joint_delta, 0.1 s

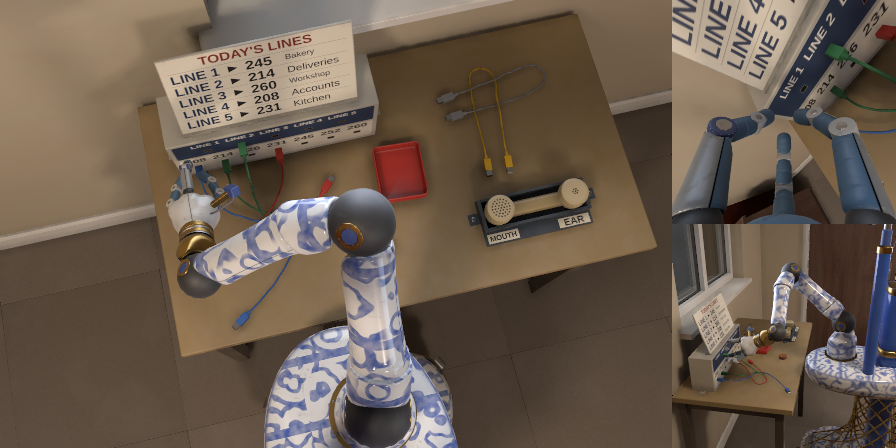R joints 14 47 67 127 54 -74 127, 554 233 179, 87 0 -49, -49 0 -87, 26, tips 0 -21 147, 18 10 147, -18 11 147. Torso joints 516. Base. Camera 72 58 1510, 24 -5 -97, -22 -97 -1

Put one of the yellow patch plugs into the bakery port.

R502500500501499501501501t500500500i500500500m500500500 B500497500
